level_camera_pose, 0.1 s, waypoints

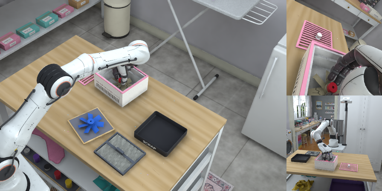R -42 1250 1330, -1 100 -2, -42 1 91, 28, tips 19 42 177, 33 91 178, 9 91 178, -14 59 80, -31 59 72. Base. Camera 1318, 4 71 70, 100 -6 0
R490812582499600498458501591028t500500500i500500500m500500500r500500500l500500500 B500500500

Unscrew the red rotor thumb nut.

R490812582500600499524501597029t500499500i500501501m500501500r500497509l501497509
